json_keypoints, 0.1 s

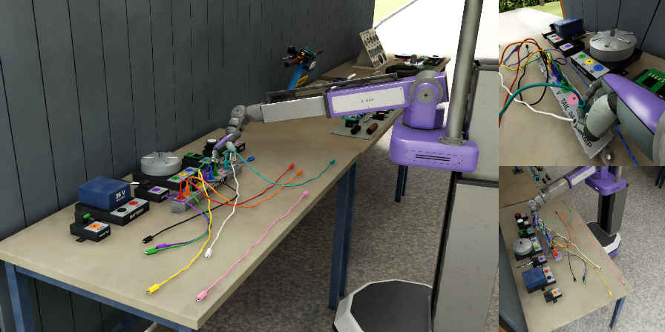R 749 144 46, -44 52 -73, 86 48 -17, 0, tips 19 36 104, 20 58 103, 7 33 70, -8 29 63, -17 31 56. Base. Camera 108 1967 805, 27 -89 -37, -96 -29 1
{"arm": {"points": [801.7, 81.8, 133.8, 740.5, 139.3, 47.5, 757.7, 148.9, 44.0], "thumb": [18.9, 35.7, 104.5], "index": [19.5, 58.0, 102.6], "middle": [6.8, 32.7, 70.1], "ring": [-7.7, 28.5, 63.1], "little": [-17.1, 30.7, 55.8]}, "base": [0.0, 0.0, 0.000]}

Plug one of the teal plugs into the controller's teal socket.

{"arm": {"points": [800.8, 80.9, 126.4, 739.4, 138.5, 40.2, 756.6, 148.1, 36.7], "thumb": [21.9, 64.2, 81.5], "index": [25.0, 34.5, 82.5], "middle": [6.8, 32.8, 70.1], "ring": [-8.7, 28.5, 63.1], "little": [-16.4, 30.8, 56.3]}, "base": [0.0, 0.1, 0.000]}
